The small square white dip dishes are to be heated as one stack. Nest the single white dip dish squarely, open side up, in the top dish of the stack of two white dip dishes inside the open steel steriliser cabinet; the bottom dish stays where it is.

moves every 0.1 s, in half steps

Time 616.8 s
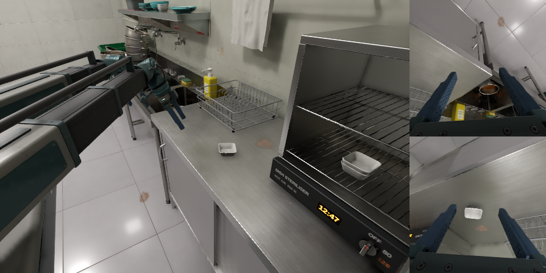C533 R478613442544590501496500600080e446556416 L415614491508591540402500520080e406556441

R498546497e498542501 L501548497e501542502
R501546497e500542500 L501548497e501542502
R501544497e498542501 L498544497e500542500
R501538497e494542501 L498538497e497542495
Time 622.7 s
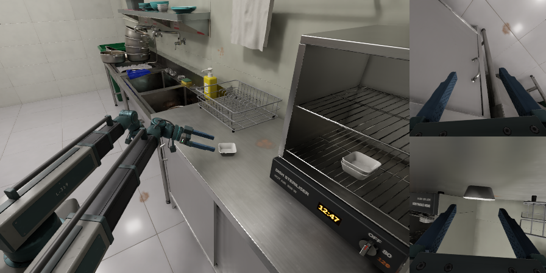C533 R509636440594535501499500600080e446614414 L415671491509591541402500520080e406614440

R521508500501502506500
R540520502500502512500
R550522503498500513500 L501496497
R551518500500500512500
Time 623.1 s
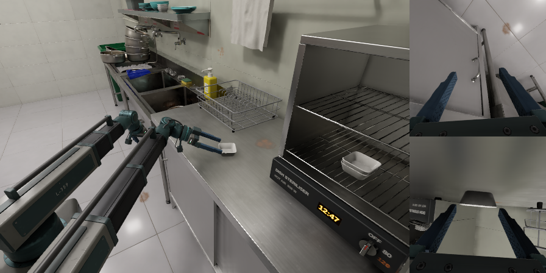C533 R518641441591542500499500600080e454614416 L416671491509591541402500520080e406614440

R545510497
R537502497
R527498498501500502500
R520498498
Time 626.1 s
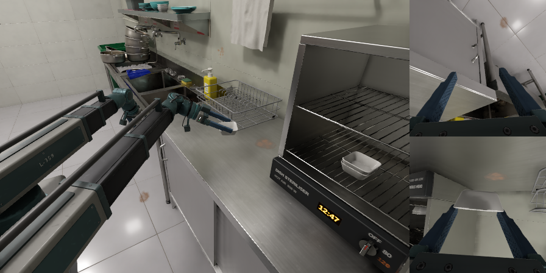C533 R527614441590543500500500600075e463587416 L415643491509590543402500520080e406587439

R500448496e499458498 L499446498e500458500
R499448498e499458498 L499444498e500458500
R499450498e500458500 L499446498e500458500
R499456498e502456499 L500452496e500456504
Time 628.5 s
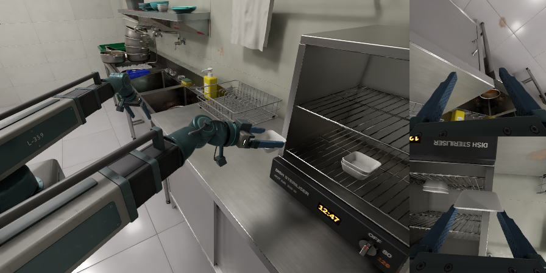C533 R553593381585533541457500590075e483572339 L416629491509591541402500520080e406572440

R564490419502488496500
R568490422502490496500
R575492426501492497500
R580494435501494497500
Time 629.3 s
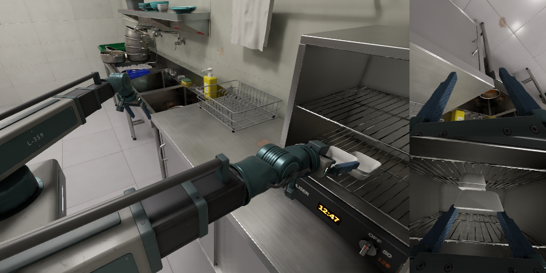C533 R588591358582530549449500586075e515572315 L416629491509591541402500520080e406572440

R579498510
R552496514
R524496509
hold
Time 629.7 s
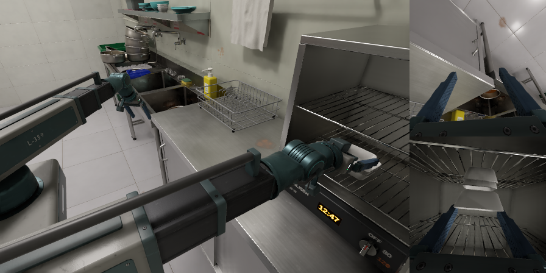C533 R601591360582530548449500586075e527572318 L416629491509591541402500520080e406572440

hold
hold
hold
R497498499500498500500
hold
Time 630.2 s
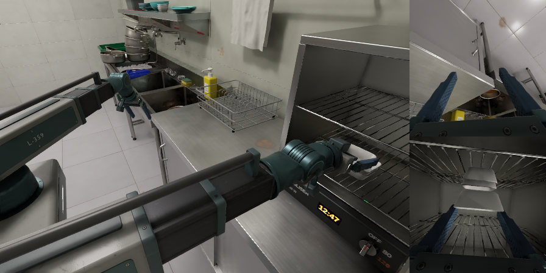C533 R601591360582530549449500586075e527572318 L416629491509591541402500520080e406572440

hold
hold
R518500508501502502500
R537504520499502503500
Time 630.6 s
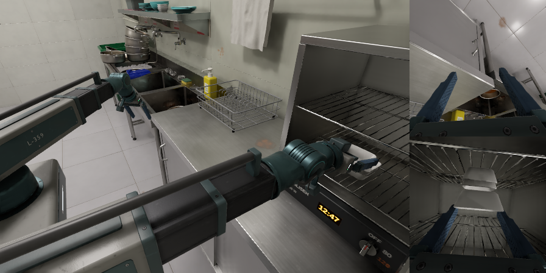C533 R602591361582531549449500586075e529572319 L416629491509591541402500520080e406572440

R545508525498500504500
R541508523498500504500
R531506517498500504500
R520506511498500504500
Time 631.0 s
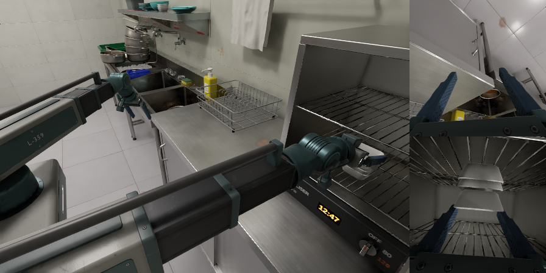C533 R611594367581534548449500586075e539572325 L416629491509591541402500520080e406572440

R510508506499500505500
R505512501497500506500
R503514501495500507500
R502514499495500507500
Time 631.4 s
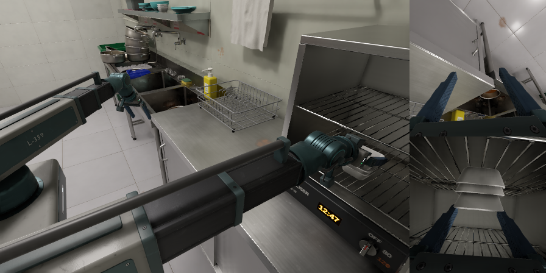C533 R613597368579539547449500586075e542572327 L416629491509591541402500520080e406572440

R499512498497500506500
R499506498498500504500
R499502498
hold
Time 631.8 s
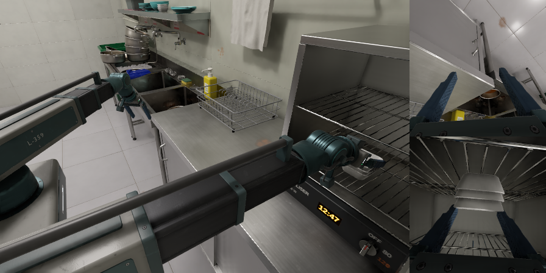C533 R614599368578543546449500586075e543572327 L416629491509591541402500520080e406572440

R498498497500500500500
hold
hold
hold
R499496498500500500510
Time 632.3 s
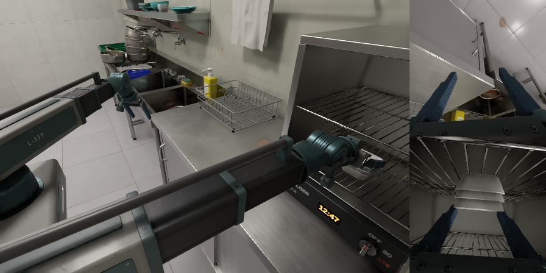C533 R614599368578543546449500586075e543572327 L416629491509591541402500520080e406572440

hold
hold
hold
hold
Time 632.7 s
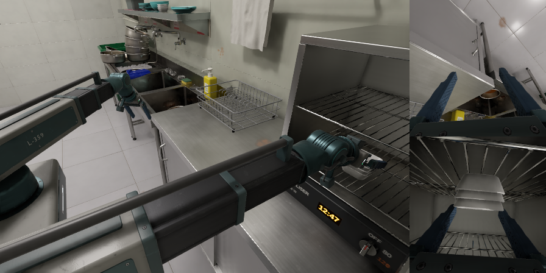C533 R614599368578543546449500586080e543572327 L416629491509591541402500520080e406572440

hold
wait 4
R494496494
R485494490502500499500
R467492480
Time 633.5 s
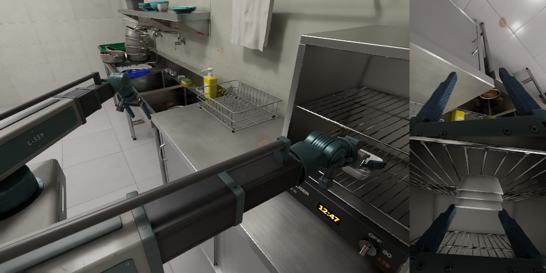C533 R611599367578543546449500586080e542572327 L416629491509591541402500520080e406572440

R449490467502500496500
R431488457502500496500
R417490449502500496500
R411492445
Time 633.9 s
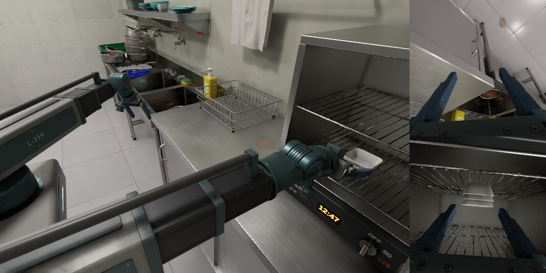C533 R595597357579540547449500586080e526572318 L416629491509591541402500520080e406572440

R410496444
R420498449
R435498459
R460498475
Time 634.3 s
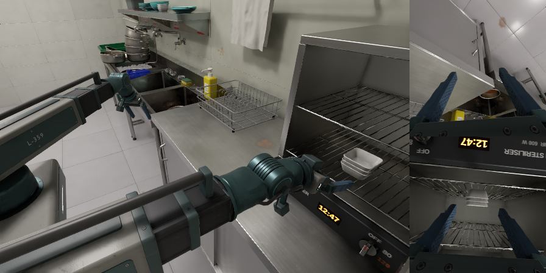C533 R579597348579540547449500586080e509572307 L416629491509591541402500520080e406572440

R484498488
hold
hold
hold
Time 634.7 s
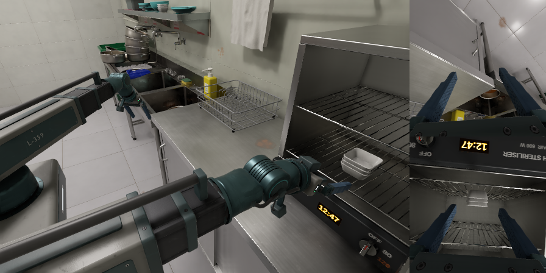C533 R578597347579540547449500586080e507572306 L416629491509591541402500520080e406572440

R499498498
hold
hold
hold
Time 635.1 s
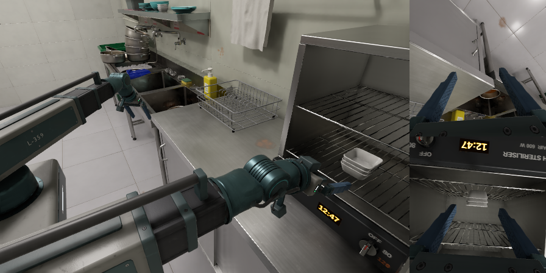C533 R578597347579540547449500586080e507572306 L416629491509591541402500520080e406572440

hold
hold
hold
hold
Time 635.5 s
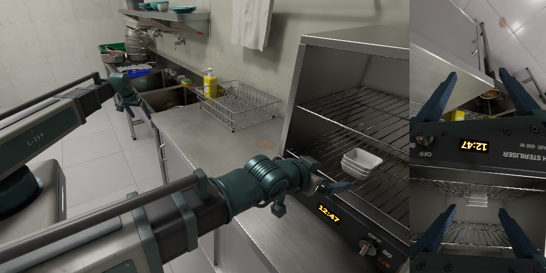C533 R578597347579540547449500586080e507572306 L416629491509591541402500520080e406572440

done
